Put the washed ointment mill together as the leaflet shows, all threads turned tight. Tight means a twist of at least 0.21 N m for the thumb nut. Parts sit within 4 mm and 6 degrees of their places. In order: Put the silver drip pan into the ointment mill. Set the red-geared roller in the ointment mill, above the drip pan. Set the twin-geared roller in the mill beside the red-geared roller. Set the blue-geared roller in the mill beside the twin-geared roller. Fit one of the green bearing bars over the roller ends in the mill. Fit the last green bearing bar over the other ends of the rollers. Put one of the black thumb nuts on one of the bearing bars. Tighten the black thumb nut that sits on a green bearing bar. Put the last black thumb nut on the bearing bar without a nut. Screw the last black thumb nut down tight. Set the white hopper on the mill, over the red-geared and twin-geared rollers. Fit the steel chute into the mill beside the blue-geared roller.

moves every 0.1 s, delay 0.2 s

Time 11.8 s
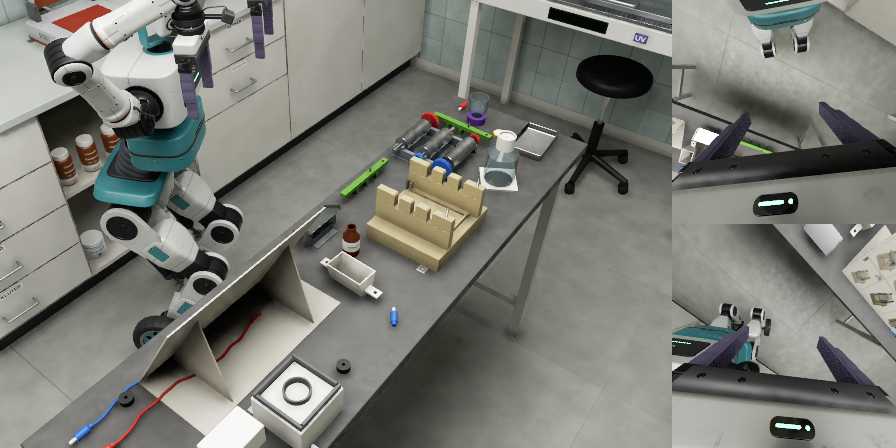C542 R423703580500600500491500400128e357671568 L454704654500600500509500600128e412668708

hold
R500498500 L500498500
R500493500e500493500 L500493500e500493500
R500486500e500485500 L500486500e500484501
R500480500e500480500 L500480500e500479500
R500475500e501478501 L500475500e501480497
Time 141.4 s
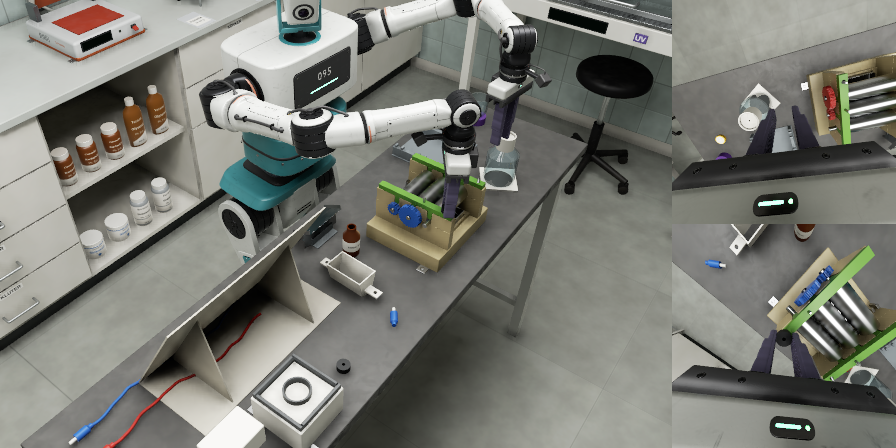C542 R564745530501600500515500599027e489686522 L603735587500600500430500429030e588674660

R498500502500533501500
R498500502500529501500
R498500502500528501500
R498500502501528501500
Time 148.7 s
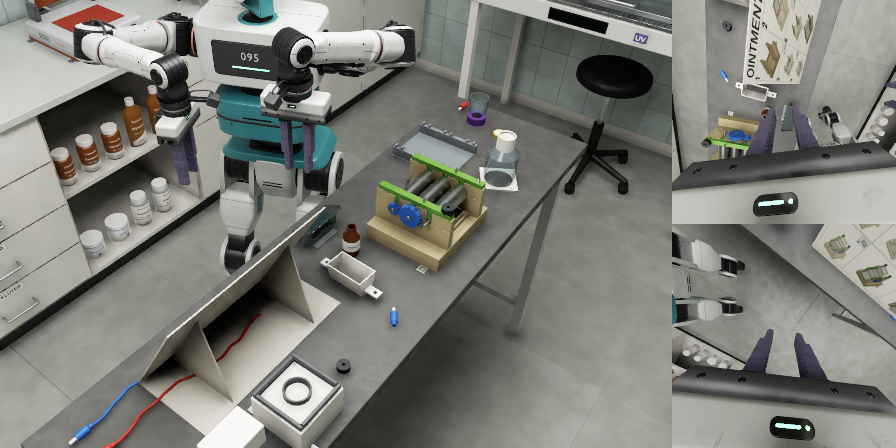C542 R413733550500600500475500403040e360675603 L478707521500600500405500532030e530664569

R501500500 B488500449
L501500500 B490500455
B492500462
B493501469
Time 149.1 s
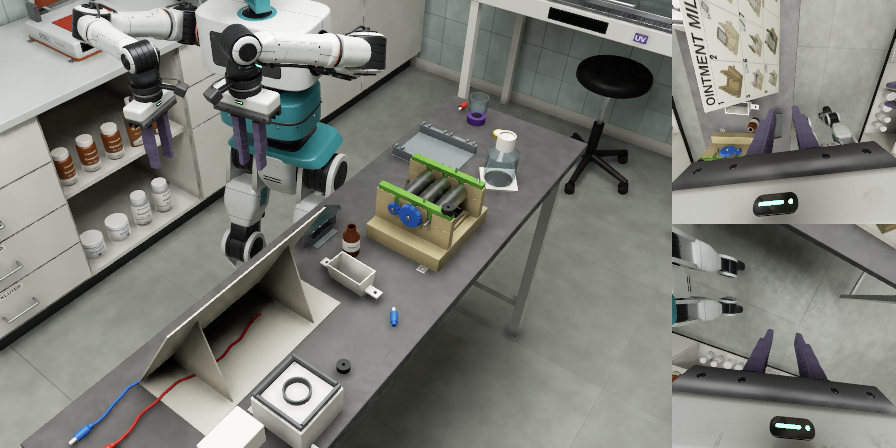C542 R396733565500600500458500409040e353675626 L455707525500600500412500548030e514664563

B494500476
L501500500 B496500483
R501500499 L501500500 B498500490
B501500496
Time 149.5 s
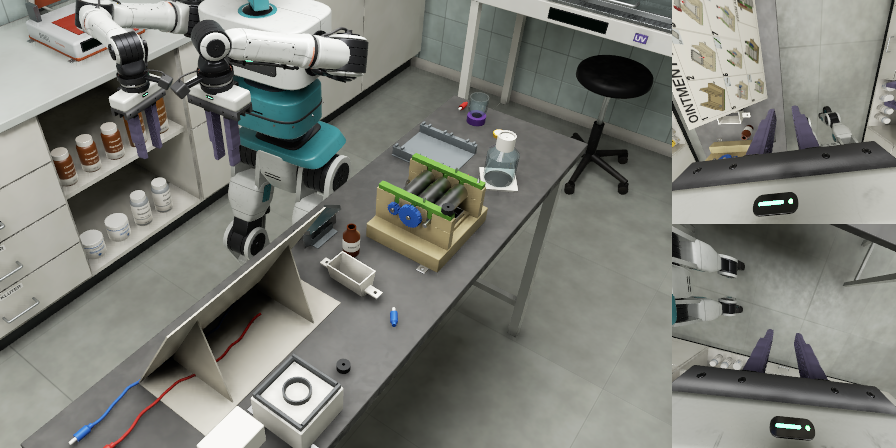C542 R388733574500600500450500414040e351675639 L442707528500600500418500557030e505664560

B509500500
B521500501
B533500501
B544500500
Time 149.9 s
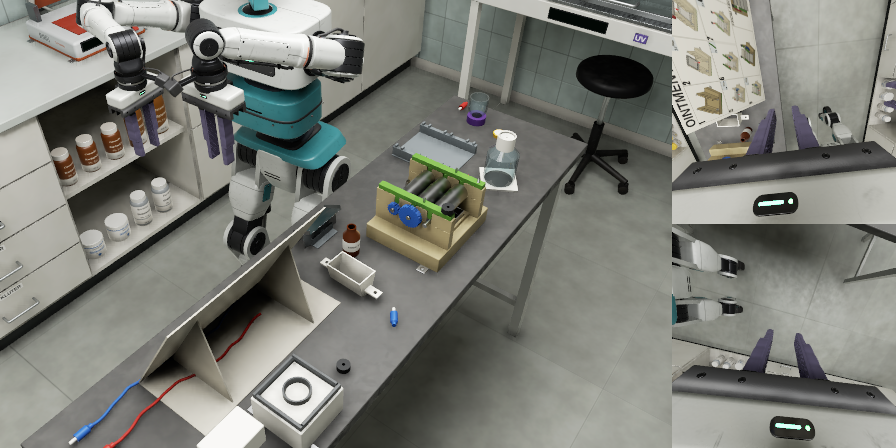C542 R386733575500600499448500415040e351675640 L440707528500600500419500558030e503664559

R499501499 B553500500
B559500501
B563500501
B564500501
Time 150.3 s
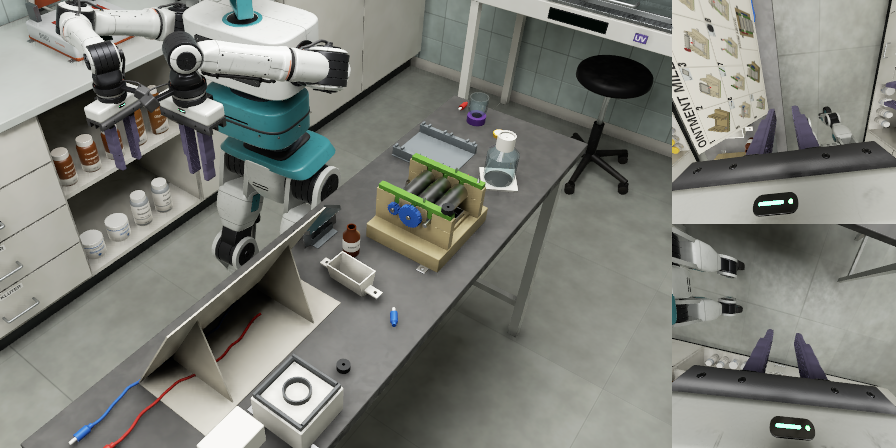C542 R377733559500600499448500414040e341675625 L430707513500600500419500558030e494664544

B562500501
B559500501
B553500500
B545500500
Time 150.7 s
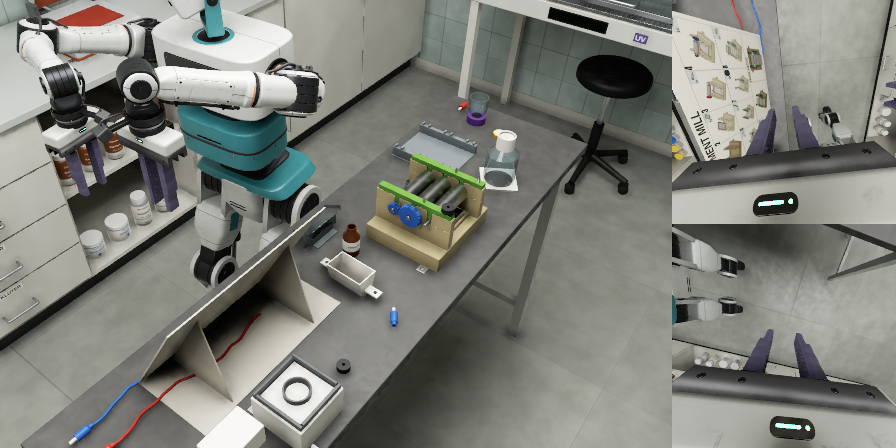C542 R362733535500600500448500414040e326675601 L415707489500600500418500558030e479664521

B534500500
B523500500
B511500500
B503500505
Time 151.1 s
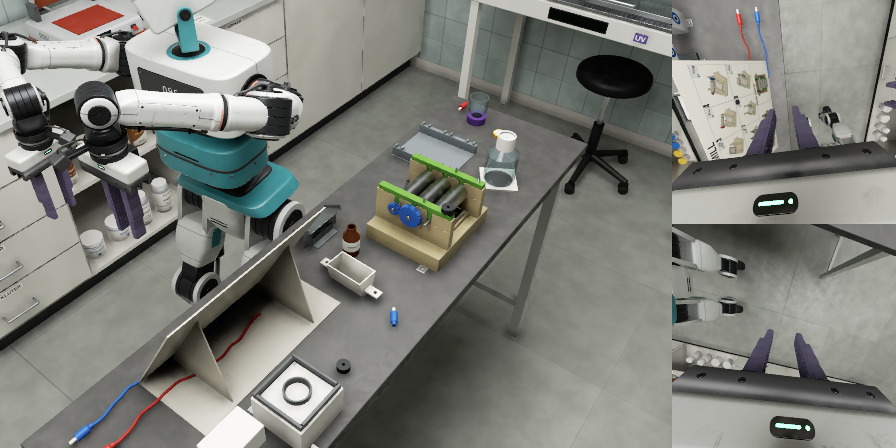C542 R351733518500600500449500414040e315675584 L404707472500600501418500558030e468664503

B502500514
B505500526
L501501498 B509500538
R501501498500499500500 B512501549
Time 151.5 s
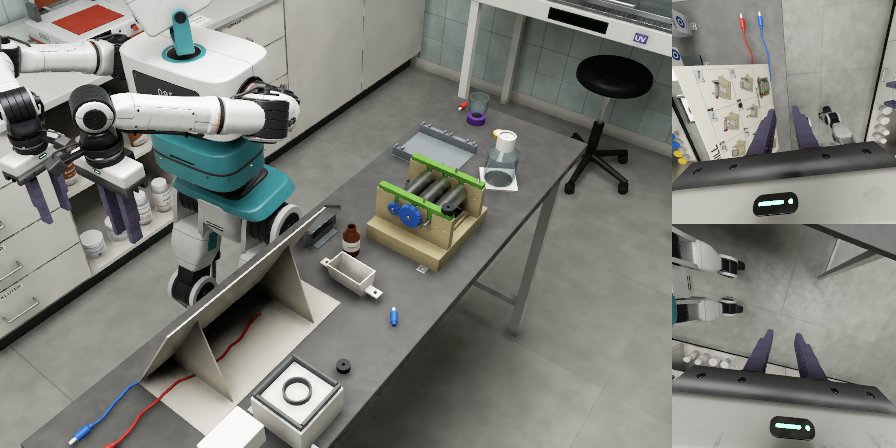C542 R351733515500600500450500413040e314675579 L406707470500600500417500556030e469664502

L502500499 B514501559
L502500500 B516501566
B517501571
B518501575
